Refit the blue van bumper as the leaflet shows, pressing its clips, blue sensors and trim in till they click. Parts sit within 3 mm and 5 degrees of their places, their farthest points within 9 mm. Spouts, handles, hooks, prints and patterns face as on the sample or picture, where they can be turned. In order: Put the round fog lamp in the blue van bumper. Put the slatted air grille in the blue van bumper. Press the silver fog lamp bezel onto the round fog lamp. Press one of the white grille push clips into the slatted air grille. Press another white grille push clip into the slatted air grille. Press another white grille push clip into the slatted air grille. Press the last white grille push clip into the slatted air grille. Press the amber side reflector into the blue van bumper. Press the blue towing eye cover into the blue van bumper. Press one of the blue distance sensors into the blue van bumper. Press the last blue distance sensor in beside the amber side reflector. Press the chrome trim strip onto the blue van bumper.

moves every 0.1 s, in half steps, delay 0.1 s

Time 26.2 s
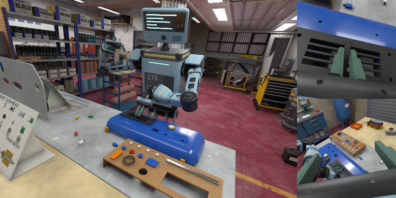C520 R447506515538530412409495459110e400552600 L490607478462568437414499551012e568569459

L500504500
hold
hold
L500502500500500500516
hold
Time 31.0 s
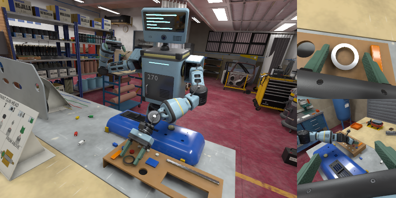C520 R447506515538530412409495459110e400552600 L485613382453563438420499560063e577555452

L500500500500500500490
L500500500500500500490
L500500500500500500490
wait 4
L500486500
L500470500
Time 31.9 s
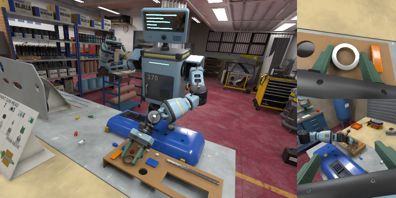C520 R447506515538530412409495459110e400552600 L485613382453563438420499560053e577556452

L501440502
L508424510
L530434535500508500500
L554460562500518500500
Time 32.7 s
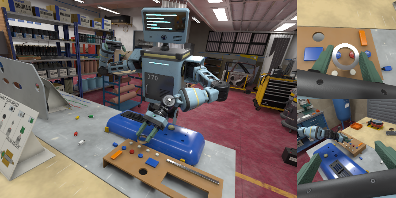C520 R447506515538530413409495459110e400552600 L501596401444563446431499572053e603546449

L570502585501522498500
L571502588501524498500
L571502588500524500500
L571502588502522501500
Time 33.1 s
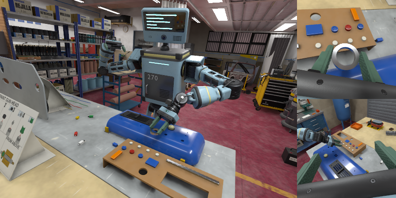C520 R447506515538530413409495459110e400552600 L516596420436563456443500582053e624544455

L573502588502522501500
L571502588502522501500
L568502585500522500500
L565502580500522500500
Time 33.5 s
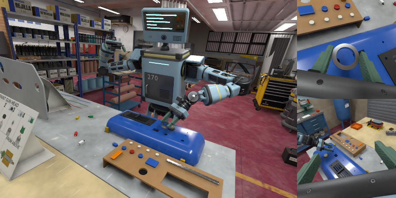C520 R447506515538530413409495459110e400552600 L534596441429563468459500591053e646539470

L552508562502516501500
L534514542502512501500
L517522523
L506522508
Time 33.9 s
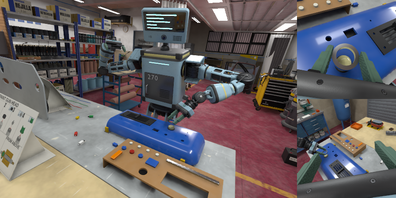C520 R447506515538530412409495459110e400552600 L542598450426563475467499594053e653537477

L501516502
hold
hold
hold
L501506498498500499500
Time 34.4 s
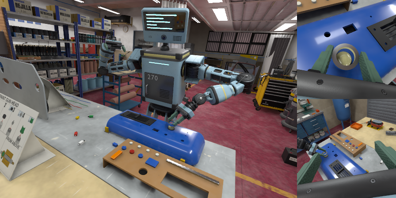C520 R447506515538530412409495459110e400552600 L542601451426563475467499594053e654537477

L501512498
L501514498
L500514500
L500518500
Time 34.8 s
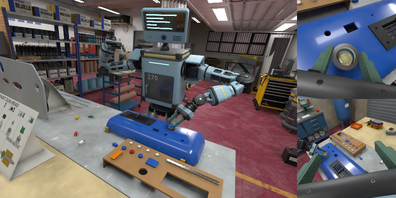C520 R447506515538530412409495459110e400552600 L542603451427563475467499594053e653538477

L502522501
L500522500
L500522500
L500514500
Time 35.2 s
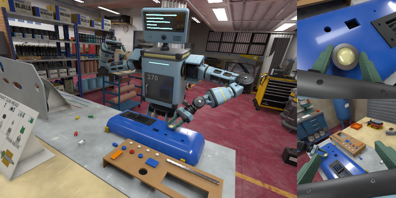C520 R447506515538530412409495459110e400552600 L542607451426563475467499594053e652539476

hold
hold
hold
L504514501502500494500
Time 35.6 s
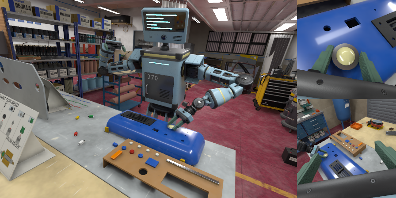C520 R447506515538530412409495459110e400552600 L542608451426562475467499594053e652540476

L504520501
L506522502502498494500
L506522500
L504516499
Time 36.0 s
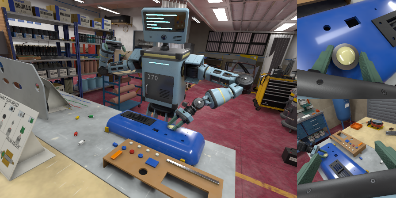C520 R447506515538530412409495459110e400552600 L542608451426563475467500594053e652540475

L502512499501500496500
L502508499
L502506499
hold
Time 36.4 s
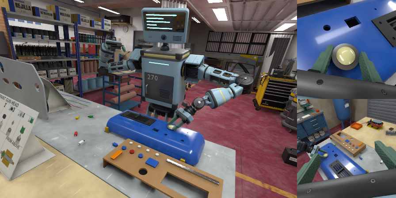C520 R447506515538530413409495459110e400552600 L542608451426563475467499595053e652540475

hold
L501502498501498498500
L501500498
L501498498500500500500
L501496498
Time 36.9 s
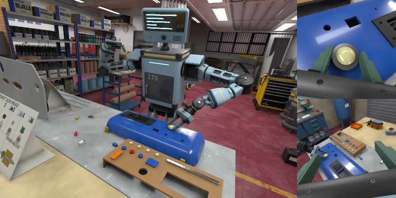C520 R447506515538530412409495459110e400552600 L542608451427563475467499594053e652540475

hold
hold
L501498498500500500516
L501500498
hold
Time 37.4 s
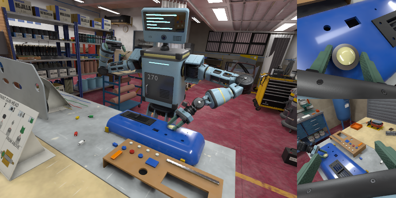C520 R447506515538530412409495459110e400552600 L542608450427563475467499594064e652540475

hold
hold
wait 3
L500486500
L497470497500500500493
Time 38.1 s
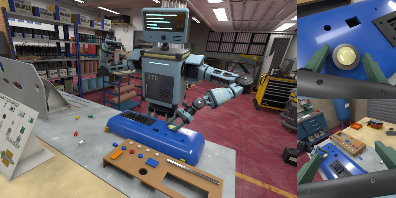C520 R447506515538530412409495459110e400552600 L542608450427563475467499594069e652540475

L488458474501496498500
L477458448501490498489
L464480420501484498500e460498458
L458504402501482498495
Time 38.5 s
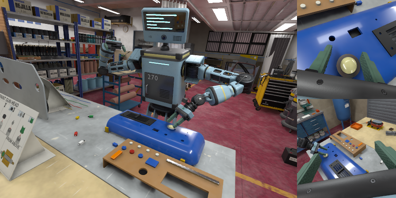C520 R447506515538530412409495459110e400552600 L539599443429564472463500593058e648538471

L455516392501480498500
L454518394501480498495
L454518394501480498500
L456516395501480498496
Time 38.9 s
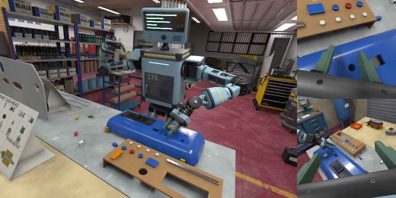C520 R447506515538530412409495459110e400552600 L529602420434565462450500587048e633541460

L459518400501480498500
L463516409501482498500
L473512432501486498500
L482506458500492500500
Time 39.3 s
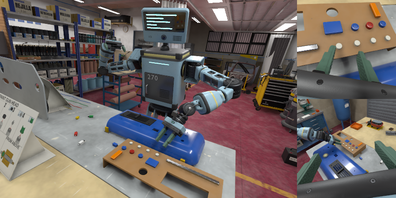C520 R447506515538530412409495459110e400552600 L521606402440567455440500580044e622543454

L493504481500496500500
hold
hold
hold
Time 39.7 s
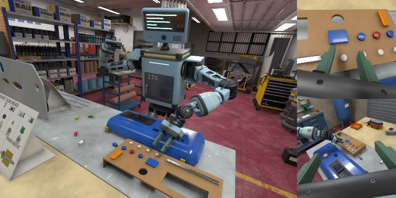C520 R447506515538530412409495459110e400552600 L518606396442567453437500578044e617544452

L499508498500500500495
L497518497500500500489
L495528496
L497530497499500502497
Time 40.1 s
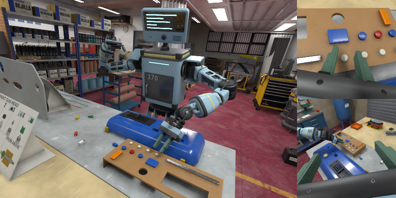C520 R447506515538530412409495459110e400552600 L518609396442567453437500578033e616544452

L497526497
L498520499
L500510500
hold
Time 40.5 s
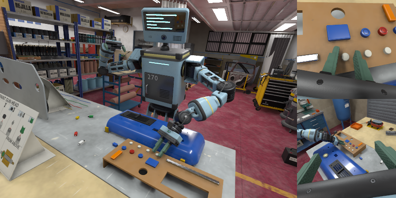C520 R447506515538530412409495459110e400552600 L517614395442567453437499578030e614548452

hold
L500502500500500500470
hold
hold
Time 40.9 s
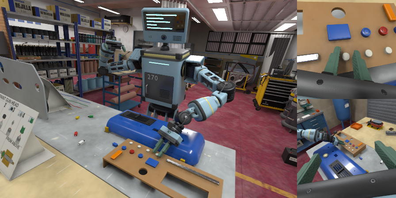C520 R447506515538530412409495459110e400552600 L517614395442566453437499578019e614548452

hold
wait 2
L500486500
L500470500
L500452500
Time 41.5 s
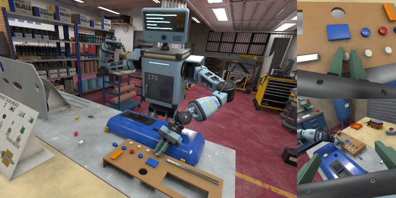C520 R447506515538530413409495459110e400552600 L517613395442566453437499578015e614547452

L500442506
L497434528500506500500
L495438557500514500500
L491462587500522500500
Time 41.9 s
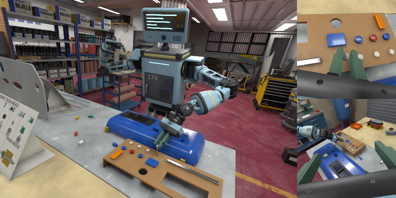C520 R447506515538530412409495459110e400552600 L517601398441566454438499579015e618541453

L490488607500526500500
L489502617500528500500
L488502619500530500500
L487500617500530500500
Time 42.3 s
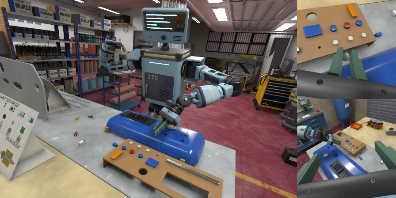C520 R447506515538530413409495459110e400552600 L515597422433566467455500590015e626540456

L489502617502530501500
L488502619502530501500
L490502620500530500500
L491500616500528500500
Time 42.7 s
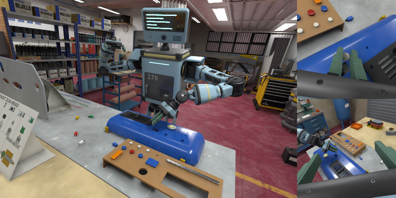C520 R447506515538530413409495459110e400552600 L513597445428566480474500596015e628540457

L491502609500526500500
L491508585500522500500
L494512559500516500500
L497518532
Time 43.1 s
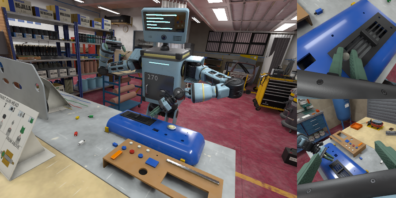C520 R447506515538530412409495459110e400552600 L511597467425566494492501600015e627543457

L499522512502502501500
L499516502
hold
hold
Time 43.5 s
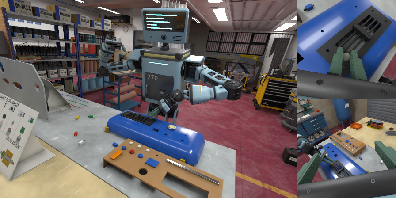C520 R447506515538530412409495459110e400552600 L511601472425566497496500600015e626545457

hold
L510500503
L519500505501502498500
L519506505
L511514505
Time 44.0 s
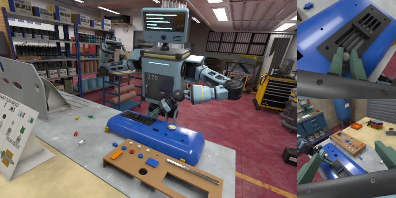C520 R447506515538530412409495459110e400552600 L513601472425566497496500600015e628545457

L505522504
L502524499
L501524498
L500522500
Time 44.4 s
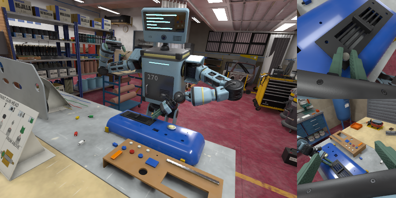C520 R447506515538530412409495459110e400552600 L515605473425567498497499600015e629546458

L500514500
hold
hold
L502516499499500496500
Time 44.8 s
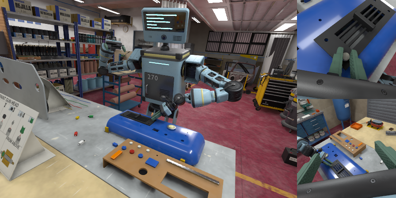C520 R447506515538530412409495459110e400552600 L514607473425566498497500600015e628548459

L504526499500500492500
L506534500501498490500
L509540498503498490500
L509542498
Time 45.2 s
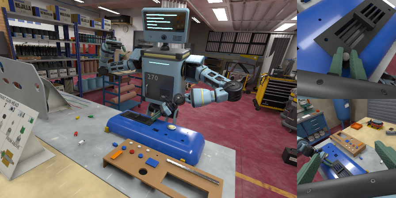C520 R447506516538530412409495459110e400552600 L514608473425566497497501600015e628548459

L507540498503498488500
L504530499503498490500
L504520499502498494500
L502512499
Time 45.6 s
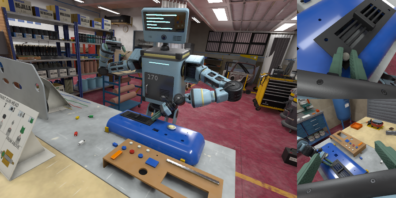C520 R447507515538530413409495459110e400552600 L514608473425566498497500600015e628548459

L501508498501498496500
L501506498
hold
hold
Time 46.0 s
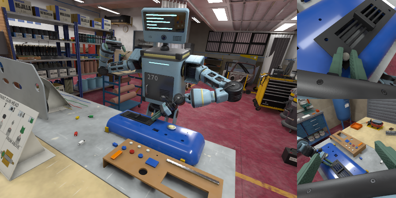C520 R447506515538530412409495459110e400552600 L514608473425566497497500600015e628548458

L501506498501500498500
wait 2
L501502498
L501500498500500500500
L501496498
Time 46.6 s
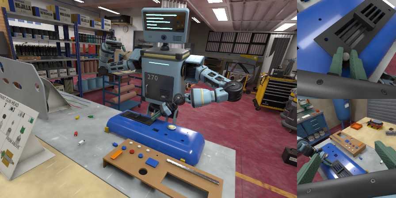C520 R447506515538530412409495459110e400552600 L514608473425567498497500600015e628548458

hold
L501494498
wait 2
L501496498500500500516
L501498498
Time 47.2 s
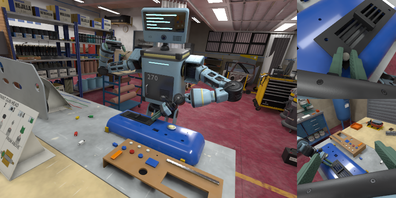C520 R447506515538530412409495459110e400552600 L514607473425567498497500600022e628548458

hold
hold
hold
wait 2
L499488502
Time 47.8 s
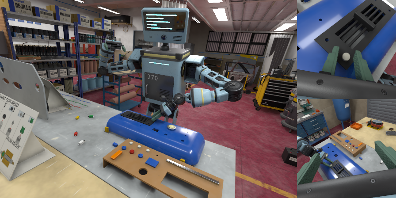C520 R447506515538530412409495459110e400552600 L515607473425567498497500600031e628547458

L499472498500500500503
L497460474500494500500
L493458448500488500500
L491476419500480500500e494474492
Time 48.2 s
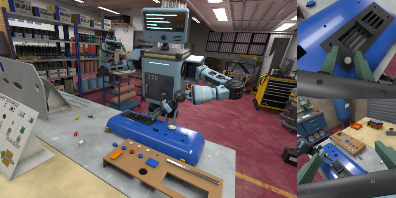C520 R447506515538530412409495459110e400552600 L514601469426567496494500600034e629544458

L489500395500474500503e486490492
L488514385500472500500e482502491
L488514383500470500500
L489516387500470500500
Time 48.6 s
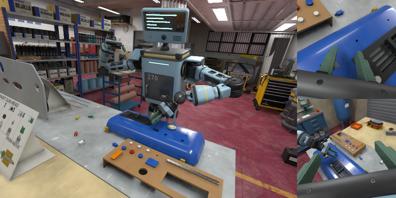C520 R447506515538530412409495459110e400552600 L512601447428567482475500597037e627541456

L490514385498470499504
L490514385498470499500
L489514387500470500500
L490514394500472500500
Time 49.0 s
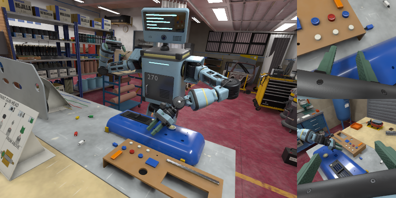C520 R447506515538530412409495459110e400552600 L509604422434567466455500589041e620543453

L491512404500476500500
L494508430498482499500
L497504458498488499500
L499504481
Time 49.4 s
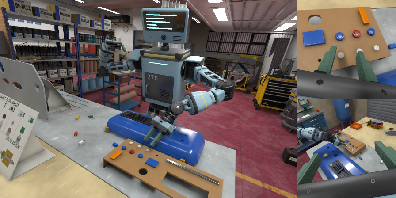C520 R447506515538530412409495459110e400552600 L507606404440567456441500581041e611545451

L502502494500498500500
hold
hold
L498508499500500500497
L497518497500500500492
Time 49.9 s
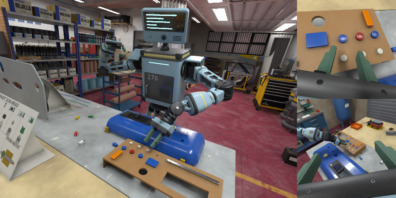C520 R447506515538530412409495459110e400552600 L507606402441567455440500580041e610545451

L495528496
L497532497500500500497
L498528499
L500520500
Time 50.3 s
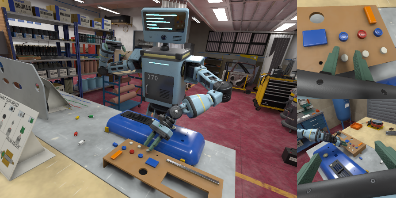C520 R447506515538530412409495459110e400552600 L506611402441567455440500580030e608548451

L500510500
hold
hold
L498500499500500500470
